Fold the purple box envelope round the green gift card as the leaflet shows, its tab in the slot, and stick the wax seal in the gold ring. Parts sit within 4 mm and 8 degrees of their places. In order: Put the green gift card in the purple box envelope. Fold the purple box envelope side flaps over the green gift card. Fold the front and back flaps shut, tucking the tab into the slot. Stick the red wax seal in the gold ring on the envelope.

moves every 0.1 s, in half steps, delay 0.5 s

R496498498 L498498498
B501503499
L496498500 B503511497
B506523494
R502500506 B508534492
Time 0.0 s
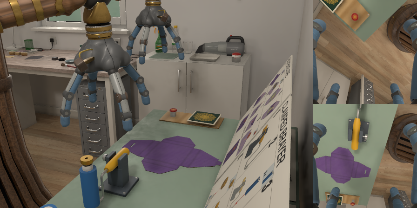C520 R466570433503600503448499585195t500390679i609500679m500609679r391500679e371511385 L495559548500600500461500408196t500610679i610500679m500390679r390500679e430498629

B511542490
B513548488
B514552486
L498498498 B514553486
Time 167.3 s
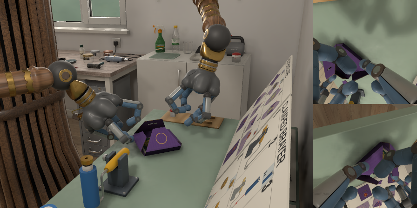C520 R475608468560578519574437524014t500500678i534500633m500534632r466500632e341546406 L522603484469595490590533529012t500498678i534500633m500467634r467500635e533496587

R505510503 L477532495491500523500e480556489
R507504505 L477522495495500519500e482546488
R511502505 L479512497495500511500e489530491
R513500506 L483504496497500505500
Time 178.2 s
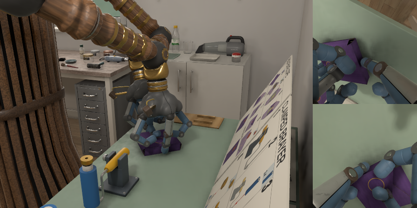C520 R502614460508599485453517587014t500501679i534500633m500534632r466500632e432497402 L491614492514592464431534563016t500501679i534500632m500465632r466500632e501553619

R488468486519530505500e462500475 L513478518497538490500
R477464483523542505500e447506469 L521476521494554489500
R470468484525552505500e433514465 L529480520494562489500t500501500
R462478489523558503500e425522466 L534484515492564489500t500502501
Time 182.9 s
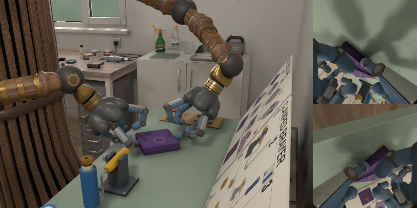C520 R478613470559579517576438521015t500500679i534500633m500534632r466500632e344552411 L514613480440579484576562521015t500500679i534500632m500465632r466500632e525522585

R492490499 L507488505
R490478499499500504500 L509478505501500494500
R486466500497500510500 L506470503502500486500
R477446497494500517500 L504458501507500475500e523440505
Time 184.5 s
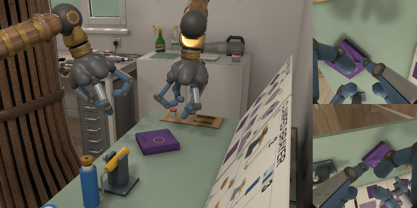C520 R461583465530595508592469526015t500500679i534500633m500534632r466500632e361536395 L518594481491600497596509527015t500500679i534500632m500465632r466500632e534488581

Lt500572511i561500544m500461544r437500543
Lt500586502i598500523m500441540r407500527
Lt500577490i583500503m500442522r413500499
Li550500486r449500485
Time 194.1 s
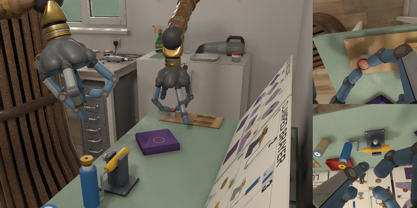C520 R454568420527594479595479524015t500500679i534500633m500534632r466500632e344514386 L512611531500600500596500527022t500520663i637500665m500478663r363500665e533487618

L498490502i498500501m500507496r502500501
L500486502t500495497i496500502r502500501
L500482500i494500503r506500503
L498482500i493500504
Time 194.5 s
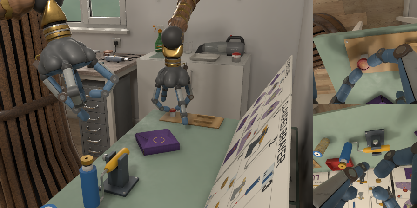C520 R454568420527594479595479524015t500500679i534500633m500534632r466500632e344514386 L512611531500600500596500527022t500520663i627500671m500478663r370500670e533487618

hold
L498496502i496500502r505500502
hold
hold
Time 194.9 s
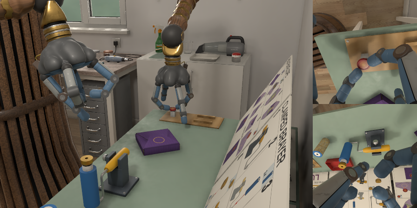C520 R454568420527594479595479524015t500500679i534500633m500534632r466500632e344514386 L512609532500600500596500527022t500520663i624500673m500478663r374500672e533485619

L496492488
L492484469
L484480444e510498442
L479478422e511500422
L477484408i499500501r501500501e508512408
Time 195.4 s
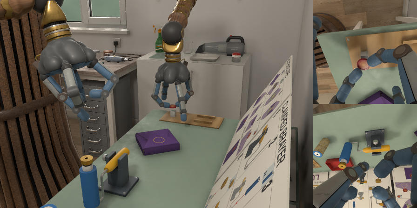C520 R454568420527594479595479524015t500500679i534500633m500534632r466500632e344514386 L512607532500600500596500527022t500520663i617500676m500478663r383500676e533484619

L474494401e505518404
L474498399e498524397
L474498399e495520402
L476498398e488520401
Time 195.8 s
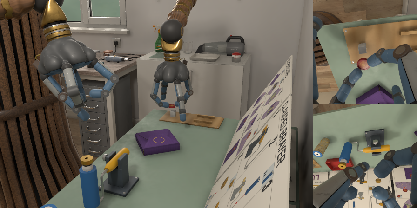C520 R454568420526594479595479524015t500500679i534500633m500534632r466500632e344514386 L510604522500600500596500527022t500520663i616500677m500478663r383500676e535484608

L474502401e482526401
L477502404e479522408
L478506412e479518418
L483506434
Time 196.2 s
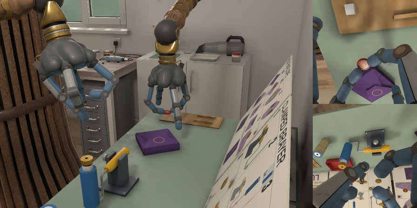C520 R454568420526594479595479524015t500500679i534500633m500534632r466500632e344514386 L505603500500600501596500527022t500520663i616500677m500478663r384500677e535487586

L490502459
L496500482
L498498498
hold
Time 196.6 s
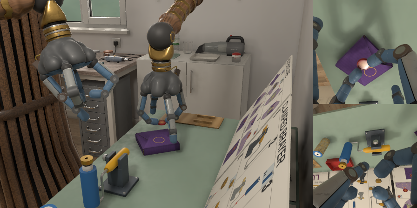C520 R454568420526594479595479524015t500500679i534500633m500534632r466500632e344514386 L499604478500600501596500527022t500520663i616500677m500478663r384500677e530492565

hold
L500510502
L502524502
L502530502
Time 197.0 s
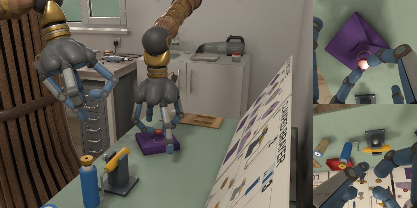C520 R454568420527594479595479524015t500500679i534500633m500534632r466500632e345514386 L497604469500600501596500527022t500520663i616500677m500478663r384500677e529493560

L500528502
L500520502
L498510502
L498504502
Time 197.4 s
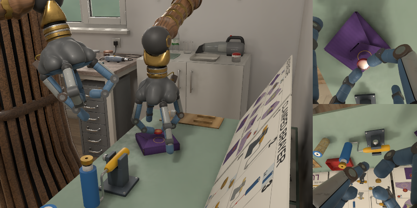C520 R454568420527594479595479524015t500500679i534500633m500534632r466500632e344514386 L498606469500600500596500527022t500520663i616500677m500478663r384500677e528495560

L498506502
hold
hold
L498500502
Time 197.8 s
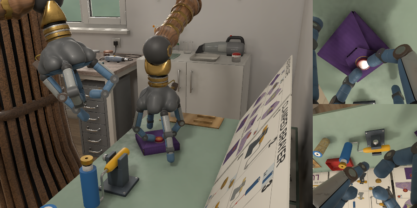C520 R454568420527594479595479524015t500500679i534500633m500534632r466500632e344514386 L498611469500600500596500527022t500520663i616500677m500478663r384500677e527498560

R500498502 L498498502e499494496
L498496502
L498494502
L498494502
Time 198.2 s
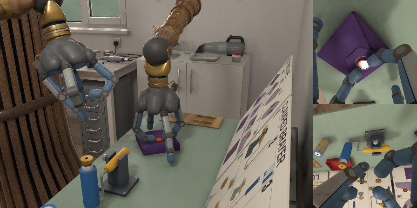C520 R454568420527594479595479524015t500500679i534500633m500534632r466500632e344514386 L498612469500600500596500527022t500520663i616500677m501478663r384500677e527498560

hold
Lt500496497i501500499m499507496
Lt500498498i505500497m499505497r495500498
Li509500495r491500495
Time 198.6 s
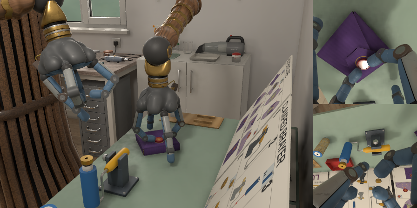C520 R454568420527594479595479524015t500500679i534500633m500534632r466500632e344514386 L498611469500600500596500527022t500520663i616500677m500478663r384500677e527497559

L500494502i511500494r489500494
L500492502i510500495r490500494
L499494504
Li504500498r495500497
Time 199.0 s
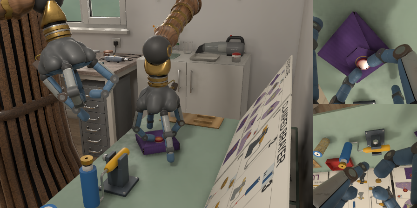C520 R454568420527594479595479524015t500500679i534500633m500534632r466500632e344514386 L498611469500600500596500527022t500520663i616500677m500478663r384500677e528497559

hold
hold
L500502502t500499499m500502499r500501500
L500506502t500499500m500501500r501500501
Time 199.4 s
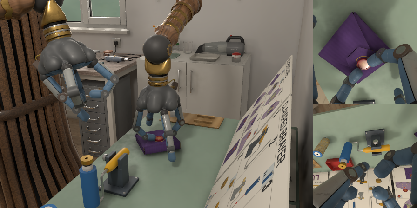C520 R454568420527594479595479524015t500500679i534500633m500534632r466500632e344514386 L498610469500600500596500527022t500520663i628500671m500479663r373500671e528497560

L498504502t500501500m500499500
Lt500502500m500498500
Lt500503500m500497500
Lt500507500i506500496m500493500r494500496
L500492502t500512500i511500492m500489501r489500492
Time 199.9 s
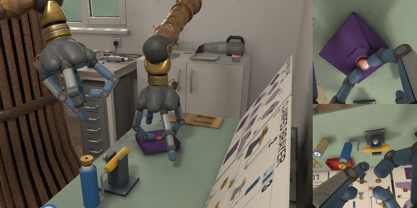C520 R454568420527594479595479524015t500500679i534500633m500534632r466500632e344514386 L498611469500600500596500527022t500520663i630500670m500479663r369500669e528497560

L501484504t500514504i512500491m500487504r487500490
L504464512i510500492r490500492
L509444523t500504503r494500495
L518428546497500496500t500501501i504500497r496500497e520450544
